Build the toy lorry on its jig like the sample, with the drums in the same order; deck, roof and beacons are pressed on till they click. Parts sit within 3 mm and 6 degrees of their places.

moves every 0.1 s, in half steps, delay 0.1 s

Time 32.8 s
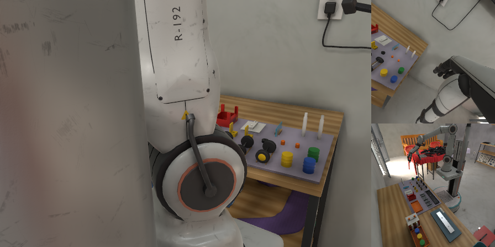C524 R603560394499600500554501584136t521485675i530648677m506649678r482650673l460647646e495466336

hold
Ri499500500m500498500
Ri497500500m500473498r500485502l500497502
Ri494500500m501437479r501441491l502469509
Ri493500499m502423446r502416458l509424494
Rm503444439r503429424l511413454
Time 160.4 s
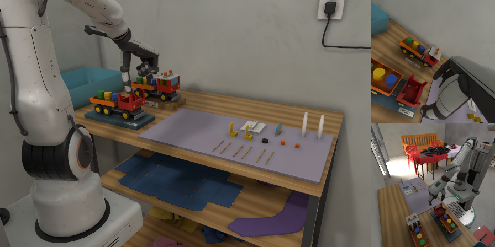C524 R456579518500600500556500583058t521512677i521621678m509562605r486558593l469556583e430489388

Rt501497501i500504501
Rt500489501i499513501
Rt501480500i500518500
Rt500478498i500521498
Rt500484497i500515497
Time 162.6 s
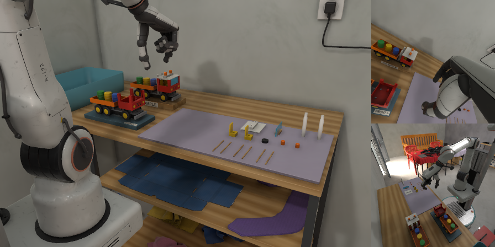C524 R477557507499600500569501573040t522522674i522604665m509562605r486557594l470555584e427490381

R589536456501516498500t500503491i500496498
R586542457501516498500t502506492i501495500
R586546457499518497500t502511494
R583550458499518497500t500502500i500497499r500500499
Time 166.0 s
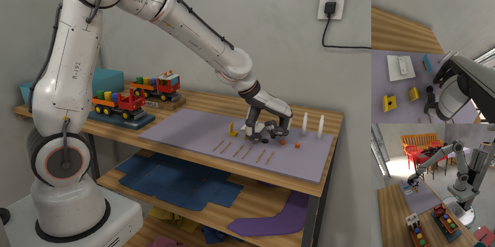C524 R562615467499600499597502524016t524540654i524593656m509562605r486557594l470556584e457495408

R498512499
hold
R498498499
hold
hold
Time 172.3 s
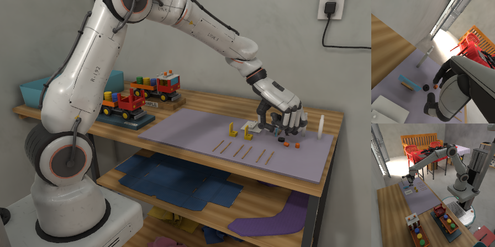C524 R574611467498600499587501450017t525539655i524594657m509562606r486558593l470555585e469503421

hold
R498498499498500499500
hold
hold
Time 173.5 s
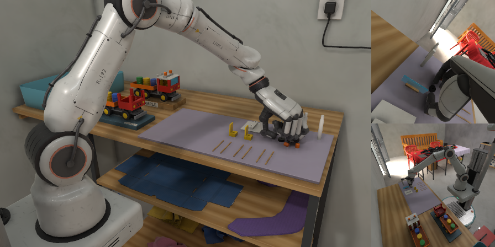C524 R575618469499600500586501449017t525539655i524593657m509562606r486558593l470555585e472506424

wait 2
R498500499
R498502499
Rt500504500i500499500
R498502499t500509500i501495500
Rt500507500
Rt500503500
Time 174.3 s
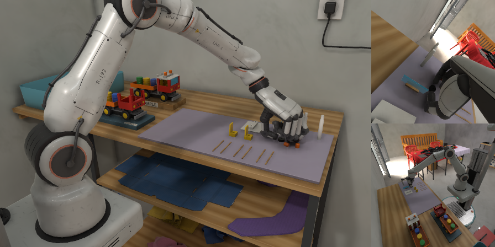C524 R576618469499600500586501449011t525545655i525591656m509562606r486558593l470555585e472506424

Ri500495500
hold
Rt500502500i500495500
Rt500503500i501496501
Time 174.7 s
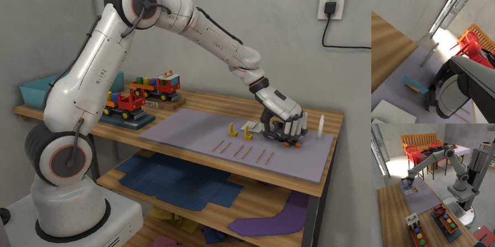C524 R576618469499600500586501449007t525546655i525587656m509562606r486558593l470555585e472507424

Rt500504500i501495501
Rt500500499i500499499m499500499l500500499
Rt500502498i500497498m500500496r500500496l500500497
Rm500499495l501500496
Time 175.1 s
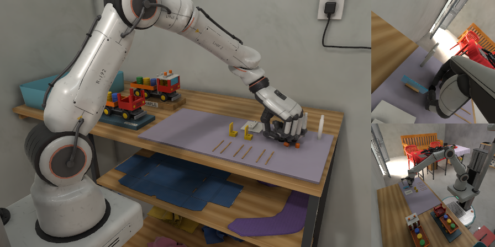C524 R576618469499600500586501449005t524547655i525585657m509562605r486558593l470555584e472506424

Rt500504499i500496499m500500495r500500496l501501496
Rm500500495r500500496l501501496
Rt501503499m500500496r500500496
R498498499m500500496r500501496l500501497
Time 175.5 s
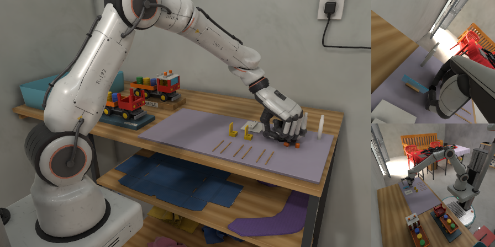C524 R575618469499600500586501449004t524548654i525585656m509562598r486557588l470556579e472507424

R498496499m500500496r500501496l500501497
R498492499
R499488497m500501497r499501497l500501497
R499484497
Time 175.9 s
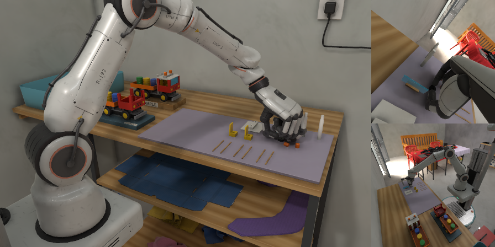C524 R575617469499600500586501449004t525548654i525584656m509562594r486558583l470558576e472506424

R499486497
R498486499t500504499m500500499r500502499
R498490499
hold
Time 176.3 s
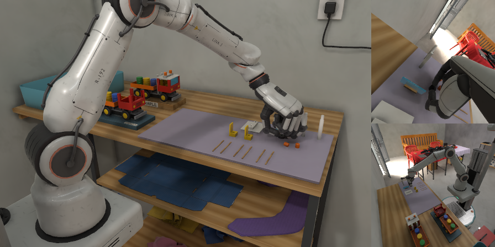C524 R575614469499600500586501449005t524548655i525584656m509563592r486560581l469558574e471506423

hold
R498484499
R492470503
R470464518
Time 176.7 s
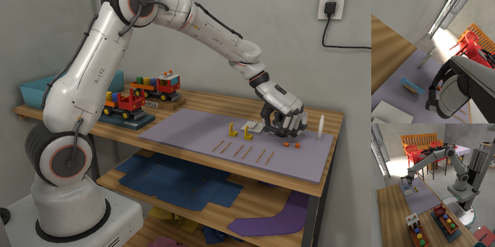C524 R575612469499600500586501449004t524548655i525585656m509563592r486560581l469558574e471505423

R447472536
R427482552498500499500
R415492559
R408498562500500500500
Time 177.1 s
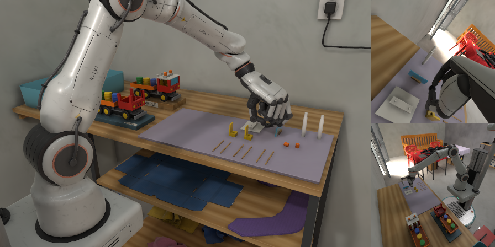C524 R563607477500600499586500449004t524548655i525584656m509563592r486560581l469558574e465502423

R408498562
R408500562
R409496561
R407492557500500500500
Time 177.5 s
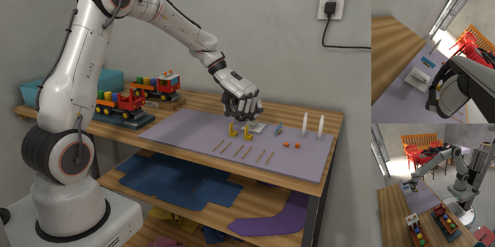C524 R544607491501600499586499449004t524548655i525584656m509563592r486560581l469558574e457501427

R405486552
R402482548
R403478542
R401472538
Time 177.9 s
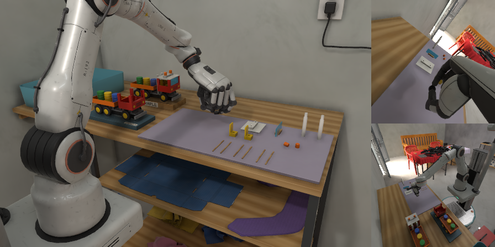C524 R523604502502600499586498449004t524548655i525584656m509563592r486560581l469558574e450500429

R401466534499500502500
R401462529
R402462527
R402460527
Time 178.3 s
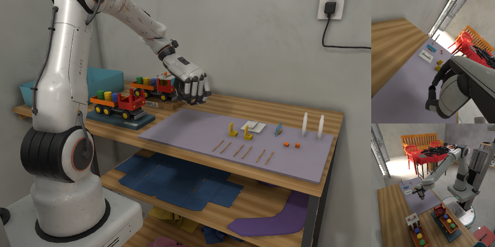C524 R502597509503600498586497448004t524548655i525584656m509563592r486560581l469558574e442498429

R399460528
R400462527499500502500
R402462527
R399466528
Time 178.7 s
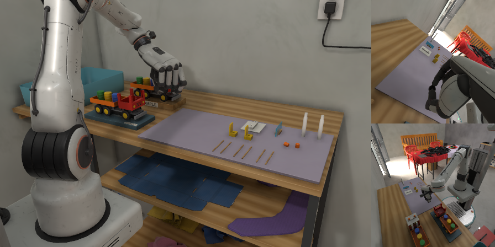C524 R480588516503600498586496448004t524548655i525584656m509563592r486560581l469558574e436498430

R399472528
R402486527
R407500526500500500500
R428520521
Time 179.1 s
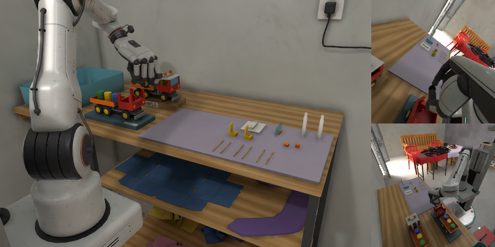C524 R459584522503600498586496448004t524548655i525584656m509563592r486560581l469558574e430500434

R452538513
R477542506
R493532501t502504499i501496499
R499518497
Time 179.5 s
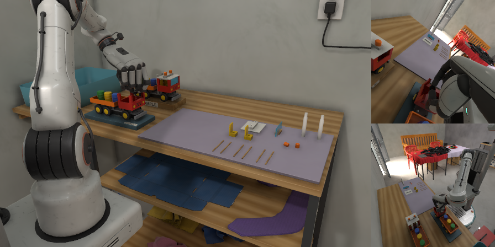C524 R449591525504600498585495448004t524548655i525584656m509563592r486560581l469558574e426503439

hold
hold
hold
hold
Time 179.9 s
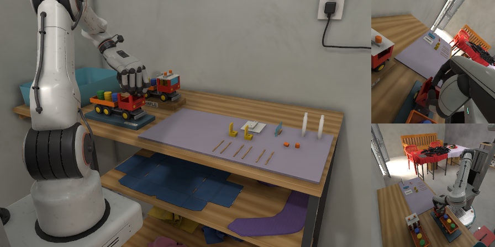C524 R449593525503600498585496448004t525548655i526584657m509563592r486560581l469558574e426503439

hold
hold
R504498497
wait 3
R499494497
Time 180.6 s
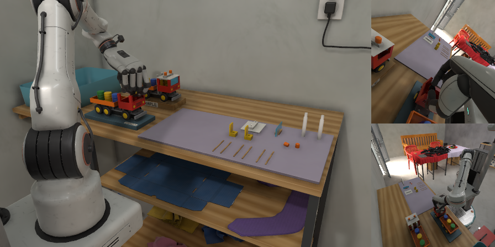C524 R450593525503600498586496448004t525548655i526584657m509563592r486560581l469558574e426503439

R500492496501500503500
R502494496506500510500
R505496496510500519500
R504496493512500524500
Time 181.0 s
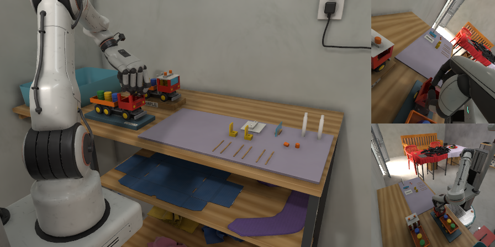C524 R450592525498600501586502448004t525548655i526584657m509563592r486560581l469558574e427502438

R504496493513500523500
R503496495510500515500
hold
hold
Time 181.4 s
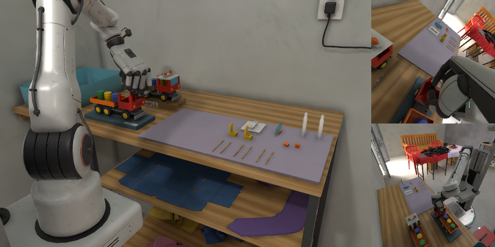C524 R449592524485598508584517449004t525548655i526584657m509563592r486560581l469558574e430498431

hold
hold
R502500496
R502504496
R502506496
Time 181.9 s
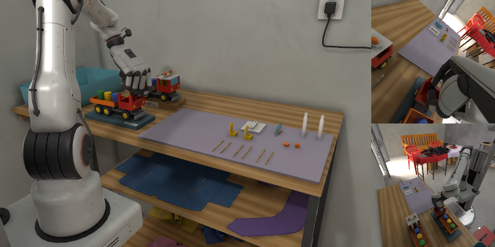C524 R449592524485599508584517449004t525548655i526584657m509563592r486560581l469558574e430498431

R501506498
R501504498
R499504497
R499506497
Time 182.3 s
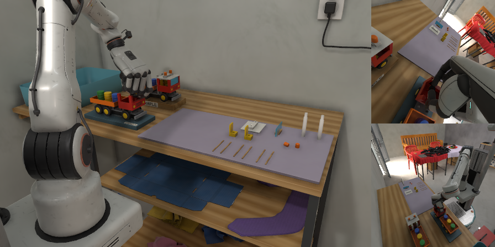C524 R449594524485599508584517449004t525548655i526584657m509563592r486560581l469558574e430498431

R501508498
R502506496
R502504496
hold
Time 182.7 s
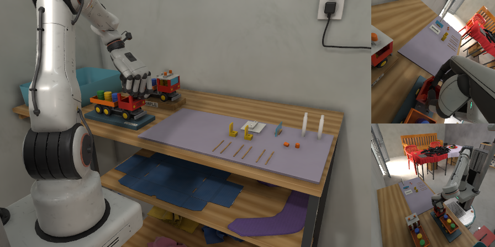C524 R449595524485599508584517449004t526548655i526583656m509563592r486560581l469558574e430499432

R501498498
hold
hold
hold
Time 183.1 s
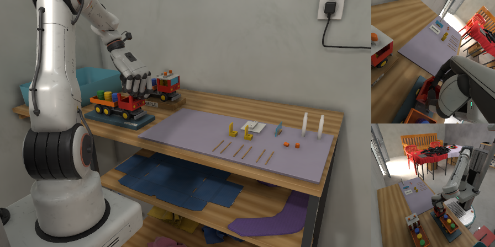C524 R449595524485599508584517449004t526548655i526583656m509563592r486560581l469558574e430499432

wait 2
Rt500504498i500498499
R500496496t500501499i500499499
Rt500499500i500501500
R501496498t500498500
Rt500498500i500502500
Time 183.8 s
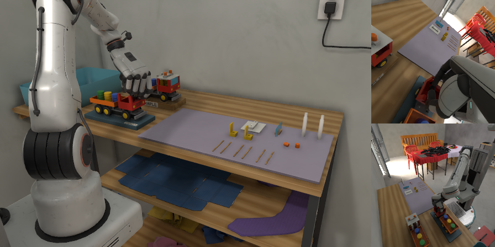C524 R449595524485599508584517449005t525547655i526584656m509563592r486560581l469558574e430498431

R501496498t500497500i500503500
R502488496t500495500i499506500m500499504r500499502l500499502
R502478496t500494499i499507500m500499508l500498505
R502464496t499496499m500499510r500495506
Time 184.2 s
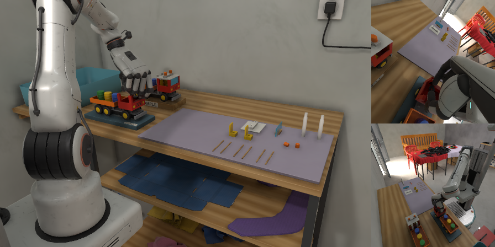C524 R449593524485599508584517449011t525543655i525589656m509562594r486560582l469558575e430498431

R505454496m500500508r500498509
R517454489498500499500m500500505l501500502
R527460483m500500503r500501505l501500502
R530476482499500497500r500500503l501500502
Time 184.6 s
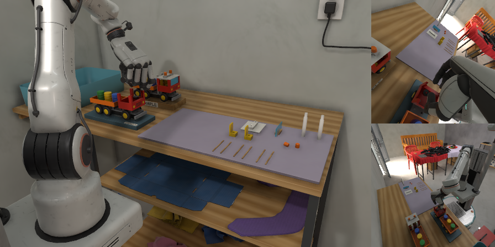C524 R452584523485599508584516449016t524540654i525593656m509562604r486557591l469556579e430497429

R526488484499502497500l500500502
R514496491l500500502
R505498496498500499500m500500501l500500502
Rl501500502
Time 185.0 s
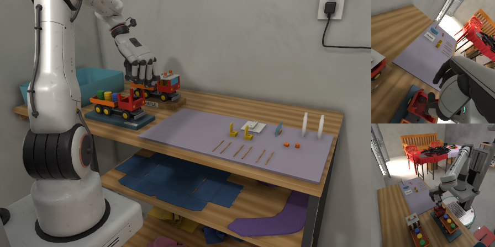C524 R456582521486599507584515448015t524540654i525593656m509561605r486557594l469556582e431496427

Rl501500502
Ri500500501
Rt500496506i498506508
Rt500482518i496523519
Rt501464522i497543520
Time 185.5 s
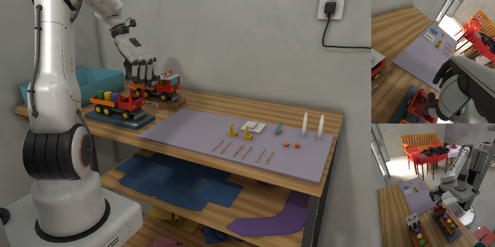C524 R456582521487599507584515448017t524539656i524594659m509561605r486557594l470556584e431496427

Rt500454515i499542511l500499500
Rt498462503i501530500
Rt497479498
Rt497492498
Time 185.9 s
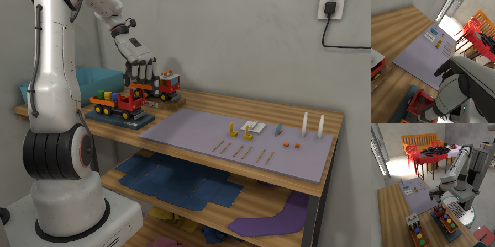C524 R456582521487599507584515448089t524492677i521643678m509561606r486557594l470555584e431496427

hold
hold
R511490492
R524484485t500503501i500491502
